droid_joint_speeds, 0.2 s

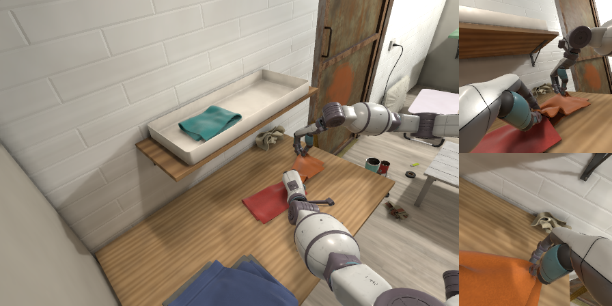R joints 67 49 -29 100 37 -81 54, 805 -389 37, 0 15 -99, 90 -42 -7, 0, tips 26 52 152, 33 72 155, 5 65 153. L joints 113 29 -109 89 64 9 38, 799 -150 56, 8 -67 -74, -58 58 -58, 0, tips 24 -52 152, 28 -72 155, 6 -66 153. Torso joints 374. Base. Camera 689 638 844, 36 -71 -61, -92 -37 -11

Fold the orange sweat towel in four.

[0.00, 0.00, 0.00, -0.01, 0.00, 0.01, -0.01, 1.00, 0.000, 0.000, 0.000, 0.000, 0.000, 0.000, 0.000, 0.000, 0.000, 0.00, -0.01, 0.00, 0.00, 0.00, -0.01, 0.00, 0.91, -0.005, 0.028, 0.020, 0.007, -0.006, 0.015, -0.002, 0.013, 0.006, 0.000, 0.000, 0.000, 0.00]
